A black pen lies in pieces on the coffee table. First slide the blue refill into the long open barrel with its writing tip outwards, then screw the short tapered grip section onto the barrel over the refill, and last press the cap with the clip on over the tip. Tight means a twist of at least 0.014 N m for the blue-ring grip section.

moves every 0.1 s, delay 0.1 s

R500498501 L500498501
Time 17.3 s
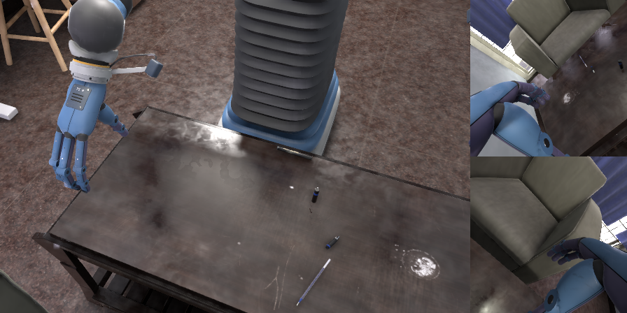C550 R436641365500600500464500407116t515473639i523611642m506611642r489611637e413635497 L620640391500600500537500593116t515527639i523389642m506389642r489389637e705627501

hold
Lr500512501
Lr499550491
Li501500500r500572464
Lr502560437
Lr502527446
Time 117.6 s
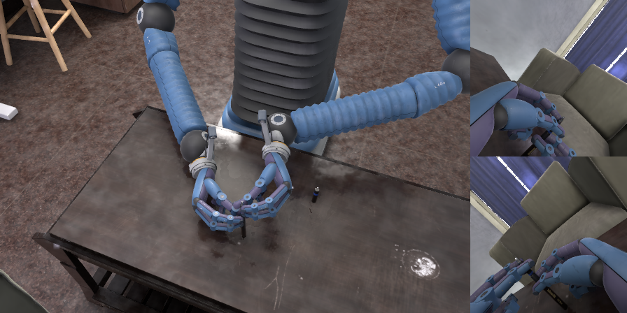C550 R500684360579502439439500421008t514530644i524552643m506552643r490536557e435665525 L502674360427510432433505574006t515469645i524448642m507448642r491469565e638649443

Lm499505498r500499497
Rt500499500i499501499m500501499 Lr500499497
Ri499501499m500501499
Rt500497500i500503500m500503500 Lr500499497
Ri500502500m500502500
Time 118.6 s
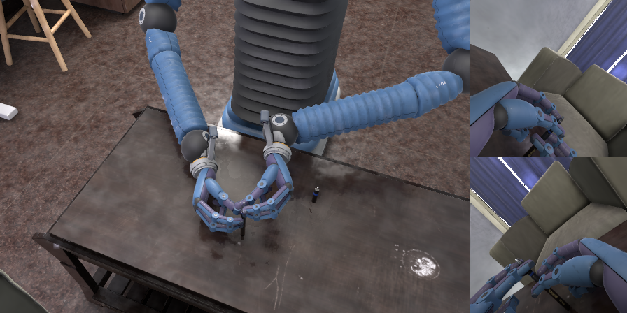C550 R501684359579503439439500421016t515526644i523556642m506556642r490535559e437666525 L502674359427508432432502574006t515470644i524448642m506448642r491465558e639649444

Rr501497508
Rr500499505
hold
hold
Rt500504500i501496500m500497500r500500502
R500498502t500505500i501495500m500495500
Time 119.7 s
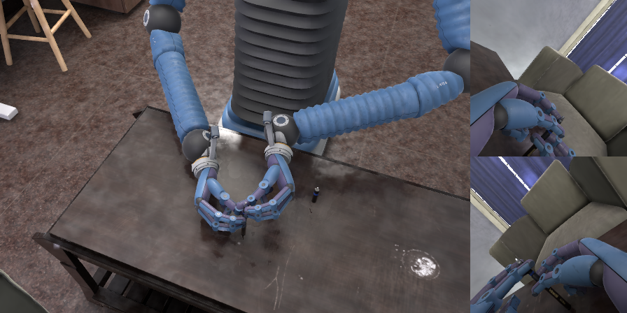C550 R502684359579504439439500421010t515528644i524553643m506553642r491532570e440667526 L503674359427507433432501574006t515470644i523448642m506448642r491465558e639649444

Rr500500496
Rm500495497r500501496
hold
R500498501i499493498r500501497
Rm499494498r500501497 L500499501500501500500
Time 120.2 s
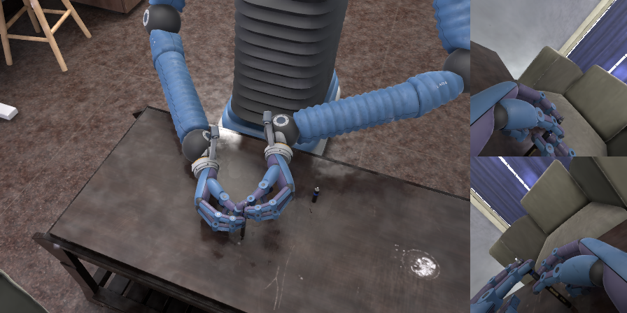C550 R502684359579504439439500421008t515531644i524553642m507554642r491533563e440667526 L503674359427507433432500574006t514470644i523448642m506448642r491465558e639649444

L501499500500503500500
R500498501500499500500r500501497 L501498499500507501500
R500498500500498500500 L501498498500512501500
R499498500500498500500i498493497r500501498 L502499498499517500500
R500499501500497500500 L503499497499520500500
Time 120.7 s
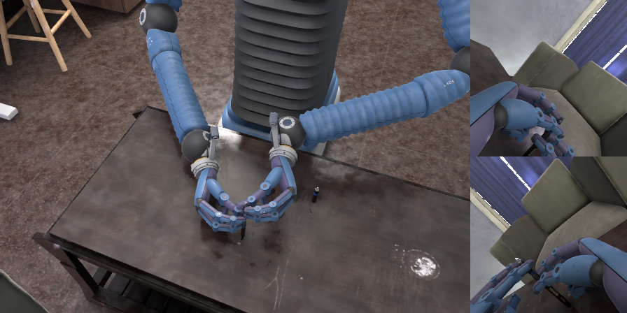C550 R502684359580504440440500420008t515531644i524553643m506553642r491534559e436665524 L503674359420506440440500580006t514470644i523448642m506448642r491465558e643646443

R500499501500497500500 L503498496499523500500e523475487
R499498500500497500500 L502498496499524500500e520475486
R499498500500496500500 L502498496499524500500e515479488
R499498501500496501500 L501498496499524500500e510484491
R499498500500497500500 L501498495499524500500e505481485
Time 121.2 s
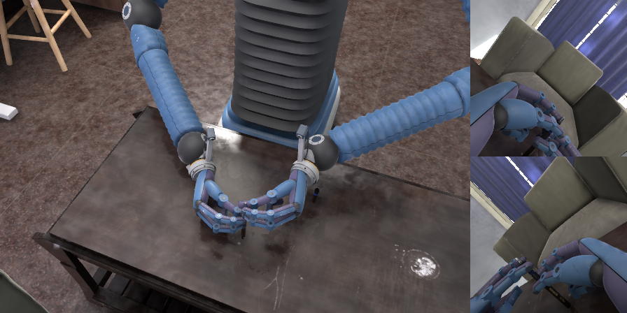C550 R502684359583503445445500417008t515531644i524553643m506553642r491535558e425657518 L503674359403505475475501597006t514470644i523448642m506448642r491465558e655635437

R500498500500497500500 L501499495499522500500e499471474
R499498500500497500500 L500499495499521500500t502492500i499504499e493462465
R499498500500497500500 L500498495499521500500e487459463
R500499501501497500500 L499498496500522500500e481461463
R499498501500497500500 L498498496499523500500e473459462
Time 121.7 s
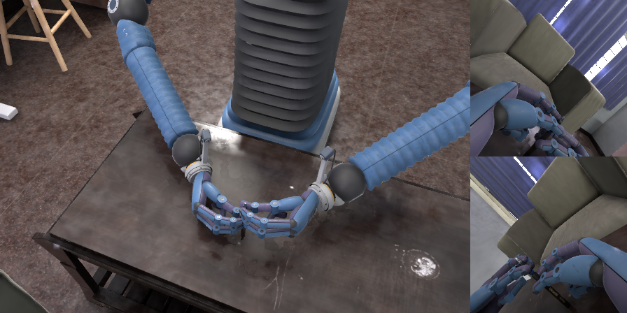C550 R502684359586503449449500414008t515531644i524553643m506553642r491535558e418650512 L503674358401504514514503599006t515470644i523448642m506448642r491465558e654619424

R499498501500496500500 L498498496499524500500e464460462
R499498500500496500500 L498497496499525500500
R500498500500497500500 L497498496499525499500
R500498501500497500500 L497498497499525499500
R499498501500496500500t500510500m500494497r500501499 L497497497499524500500
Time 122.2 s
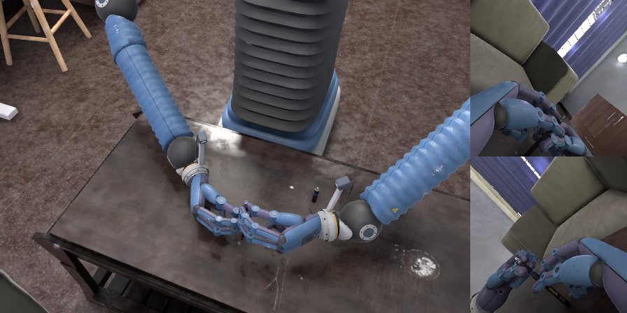C550 R502684359589503454454500411007t515531644i524553643m506553642r491535558e413643506 L503675358415503553553504585006t515470644i523448642m506448642r491465558e638601407

R499498500500496500500 L496498497499524500500t499492499
R499498500500497500500 L495498497499523500500
R499498500500497500500 L495498498499521500500
L497498499499517500500
R500498501500498501500 L498498500499512500500
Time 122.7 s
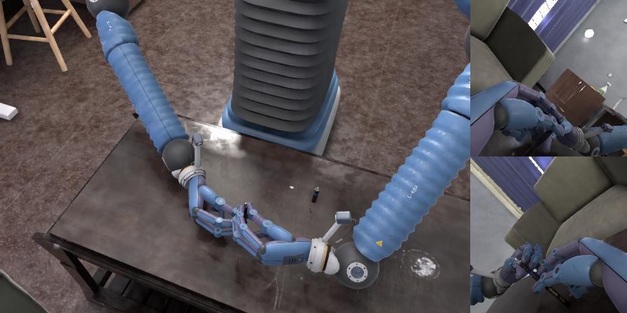C550 R502684359591503460459501409008t515531644i524553643m506553642r491536557e410636500 L503674357444504583583505556006t514470644i523448642m506448643r491465558e612599401

L498498501499508500500
hold
hold
hold
hold
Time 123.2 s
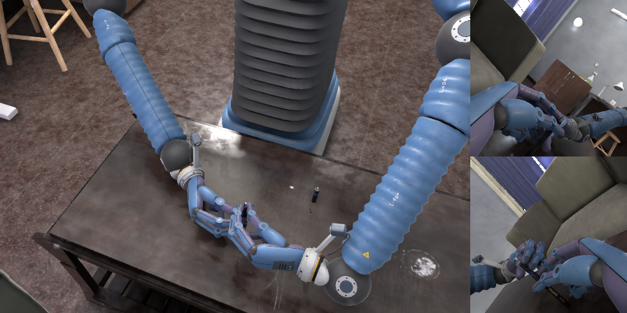C550 R501684359592504461461500408008t515531644i524553643m506553642r491536557e409635499 L503674357455505589589505545006t514470644i523448642m506448643r491465558e602601401

Lt500496500i500502499m500503499
R500498501 Lt499500500i500501500m500500501
Lt500501500i500499500m500499500
hold
Lt500501500i500499500m500499499
Lt500502500i500499500m500499500
Lt500504501i500497500m500497500
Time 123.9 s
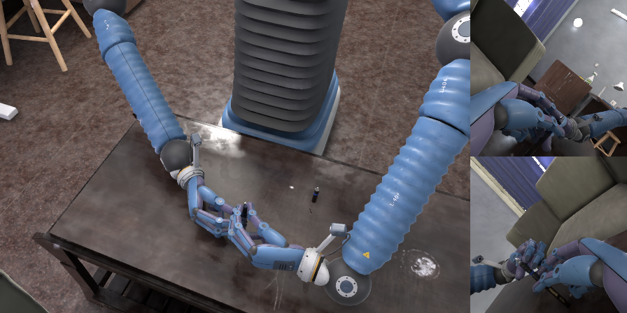C550 R501684359592504461461500408008t515531644i524553643m506553642r491536557e409634499 L503674357455505589589506545009t514471644i524446643m506447643r491465558e602601401

Lt500504500
Lt500501500m500497500r500502504
Lr500502506
L500498501500499500500t501499500m500499499r500502507
L501498501501496500500r500501507
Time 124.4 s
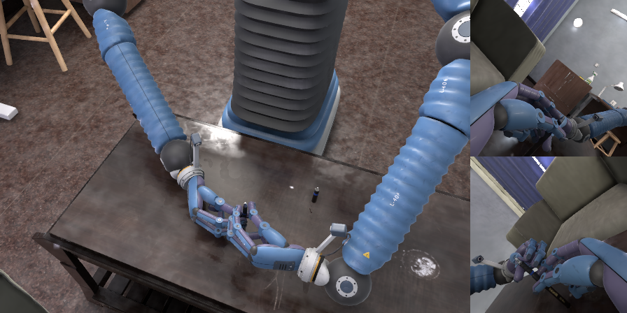C550 R501684359592504461461500408008t515531644i524553643m506553642r491536557e409634499 L503674357455505589589506545016t514474644i524443643m506443643r491466562e602601401

L502498502501490500500r500502506
L503498503500483499500r500501504e538494500
L505498505501476499500
L505498506501471500500r500500501
L505500507501467499500e565512519
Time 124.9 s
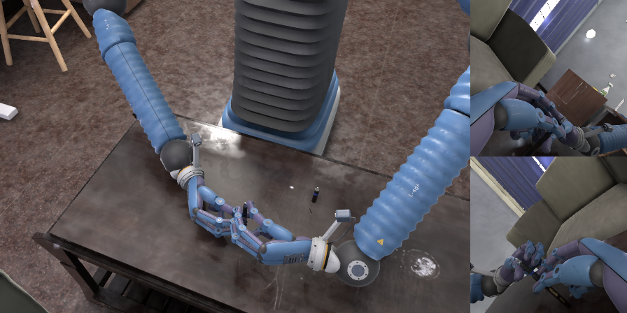C550 R501684359592504461461500408008t514531644i524553643m506553642r491536557e409634499 L503674357436504576576504564016t515474644i524443643m506443642r491468570e619598401

L504498507501465499500e562523527
L504497508502468499500e553532533
L503498507502472500500e538535532
L501498506501475500500e526534530
L500499507501476500500e519539533
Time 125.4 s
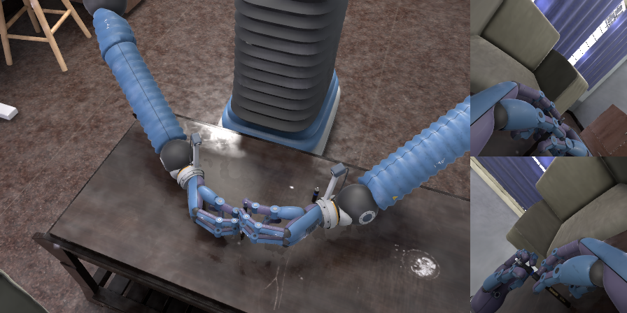C550 R501684359592504461461500408008t514531644i524553643m506553642r491536557e409634499 L503674358405504531531502595016t515474644i524443643m506443642r491469570e649608415

L500498507501477500500e513544536
L500499506501478500500e507541533
L499499506501476500500e499535526
L498498507500472500500e491533522
L497499508501469500500
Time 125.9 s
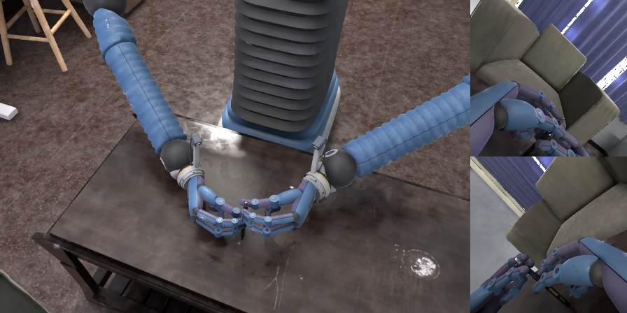C550 R502684359592504461461500408008t514531644i524553643m506553642r491536557e409634499 L504674359401504490490500600016t515474644i524443643m506443642r491469570e656627431

L496499508501467500500
L495498507501465500500
L494499507501465500500e453539517
L494499507501467500500e448535515
L494498505501471500500e449530514
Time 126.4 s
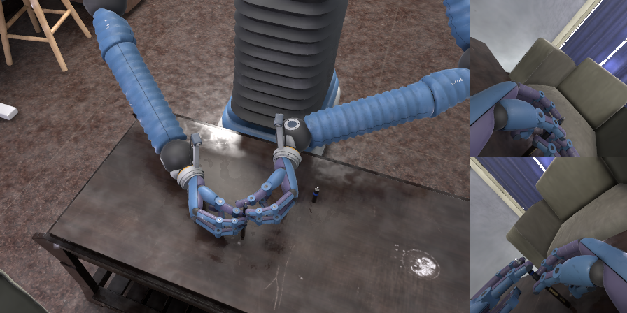C550 R501684359592504461461500408008t514531644i524553643m506553642r491536557e409634499 L503674359422506438437498578016t515474644i524443643m506443642r491469570e643645441

L495498505501477500500e455524512
L496498503500484500500e467515507
L498498502499490500500
hold
hold
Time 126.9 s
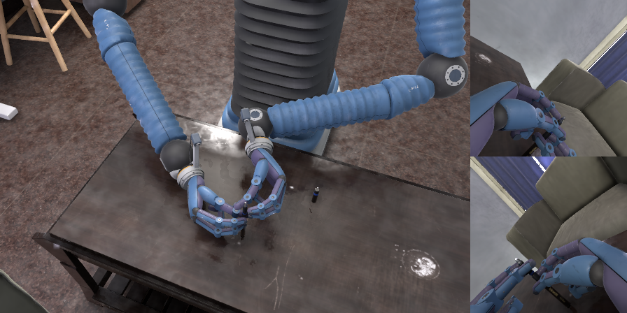C550 R501684359592504461461500408008t514531644i524553643m506553642r491536557e409634499 L503674360449508414414497551016t515474644i524443643m506443642r491469570e625655446

L500498500
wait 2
L500498501
Lt500497500i500504500m500503500
Rt502511499 Lt500495499i500506499m500505500
Li500506499
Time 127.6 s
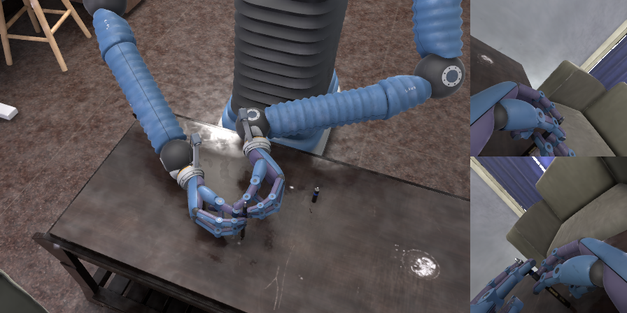C550 R501684359592504461461500408008t514531644i524553643m506553642r491536557e409634499 L503674360450507414414497550015t515473644i524444643m506443642r491469570e624655446

Lt500495500i500506500m500505500
Lt500499500i500501499m500501499
Lt500494500i499503498m500502498r500500498
Lt501489500i498504498m500503498r500500496
hold
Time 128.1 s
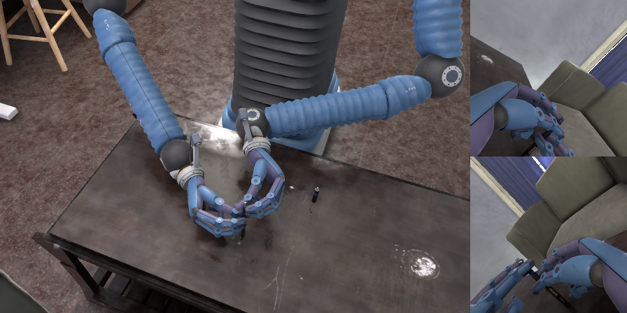C550 R501684359592504461461500408008t515530644i524553643m506553642r491536557e409634499 L503674360450507414414497550008t515470644i524448642m506447642r491469570e624655446

Li499505498r500499496
L501498500500503500500m500505498r500499496
L502498499500507500500i499506497
L503498498500513500500r500499497
L503498497499518500500m499504498r500499497
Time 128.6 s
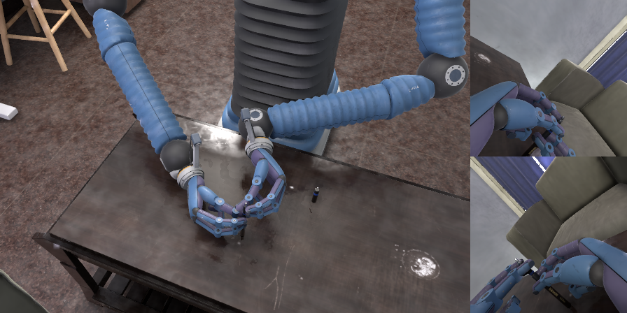C550 R501684359592504461461500408008t515531644i524553643m506553642r491536557e409634499 L503674360446507416416497554006t515468644i524448642m507447642r491468563e627654445

L504498496499523500500e538476486
L505498496500526500500i499505498r500499497e540470483
L505498495500528500500e539468484
L504498495499529500500e534469485
L503497495499529500500m500503499r500498499e528470486
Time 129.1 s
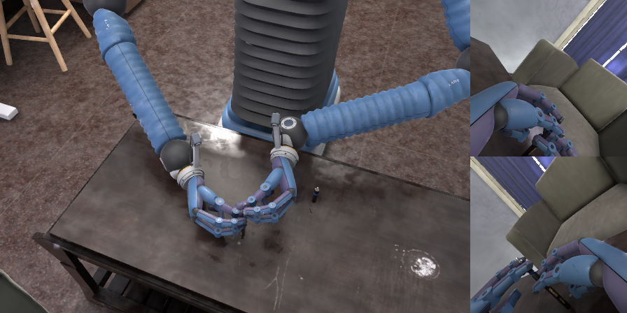C550 R501684359592504461461500408008t515531644i524553643m506553642r491536557e409634499 L503674359418506444444498583006t515469644i524448642m506447642r491466559e645642439

L502498495500528500500e521474488
L502497494499528500500e515479489
L501498495499527500500e508482489
L500498495500524499500e502481485
Rt499511500 L500497495500521499500e497476479
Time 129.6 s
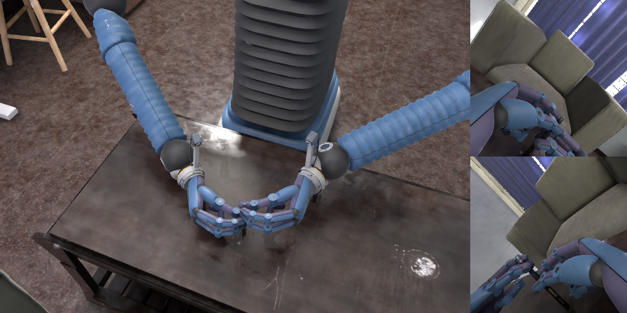C550 R502684359592504461461500408008t516531644i524553643m506553642r491536557e409635499 L503674359401505490490499599006t515469644i524448642m506447642r491464558e656630433

L500499496499519499500e491470472
L499498496499519499500e485463465
L498497496499520500500e478460463
L498497495499523500500e470461463
L497497495499526499500e461464464
